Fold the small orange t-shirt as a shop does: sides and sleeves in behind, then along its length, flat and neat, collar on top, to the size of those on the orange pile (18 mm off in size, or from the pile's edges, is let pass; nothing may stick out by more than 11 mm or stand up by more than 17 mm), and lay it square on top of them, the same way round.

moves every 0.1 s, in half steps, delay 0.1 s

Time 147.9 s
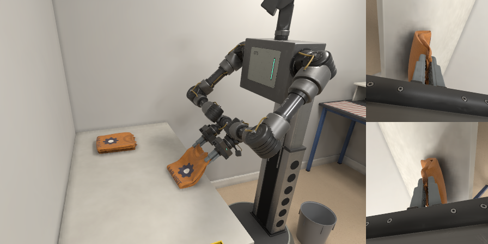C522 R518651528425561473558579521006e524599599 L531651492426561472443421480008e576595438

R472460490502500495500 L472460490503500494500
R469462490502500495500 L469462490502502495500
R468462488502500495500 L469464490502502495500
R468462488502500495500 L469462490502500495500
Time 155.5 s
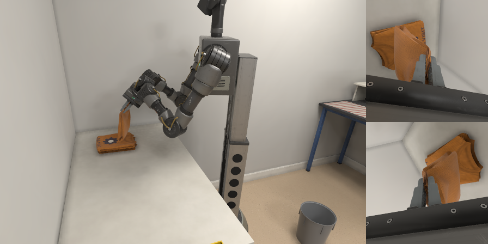C522 R415613596436577500577564499006e499616630 L415613557436577500423436501008e493616516

R504498503 B518501529
L502498504 B511501518
B505501508
R505496504 L503496505500500500500
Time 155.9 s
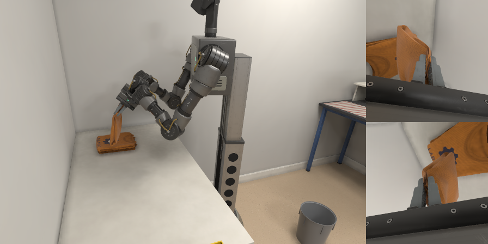C522 R407613585436577495577564505006e486616625 L410613547436577495423436495008e491616510

L504496503
R503498501
hold
hold
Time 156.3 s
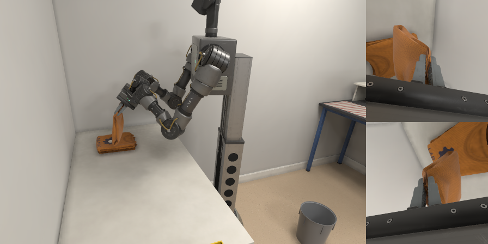C522 R408613586436577495577564505006e486616624 L410613547436577495423436495008e490616510

hold
hold
hold
B500500500
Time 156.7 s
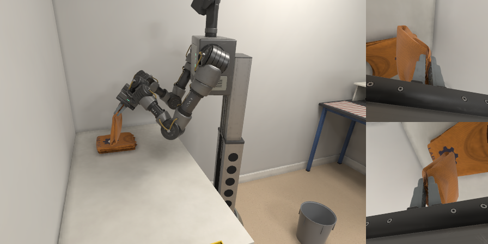C522 R407613585436577495577564505006e486616624 L410613547436577495423436495008e490616510

hold
hold
hold
hold
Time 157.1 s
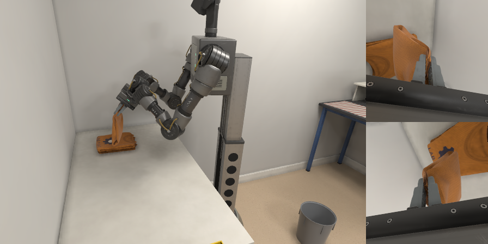C522 R407613585436577495577564505006e486616624 L410613547436577495423436495008e490616510

hold
hold
hold
hold
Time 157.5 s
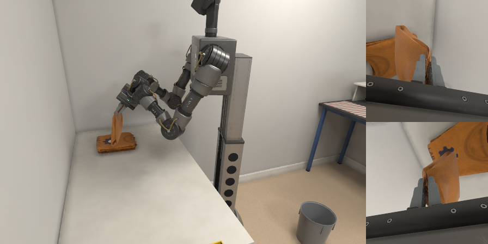C522 R407613585436577495577564505006e486616624 L410613547436577495423436495008e490616510

hold
R492500502500498500500 L494500501500498500500
R481500503501496502500 L486500503501496502500
R472500506501494502500 L480500504501494502500
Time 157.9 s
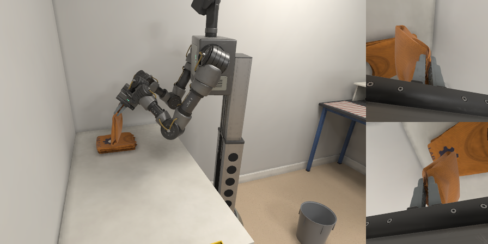C522 R406613585436577495577564506006e486616624 L409613547436577495424436494008e490615510

R467500507500494500500 L476500506500494500500e472484486
R465500508500494500500 L474500507500492500500e469480485
R463500507500492500500 L473500508500492500500e465478487
R459502509500492500500 L469502510500492500500
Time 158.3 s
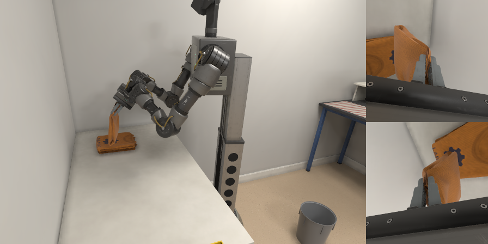C522 R400613587436577492576564509006e482614625 L404613548436576492424435491008e485612507

R456504508500490500500 L467502511500492500500
R453502510501490502500 L465504510500490500500
R453504510500490500500 L465504510502490499500
R453504510500492500500 L465504510502490499500
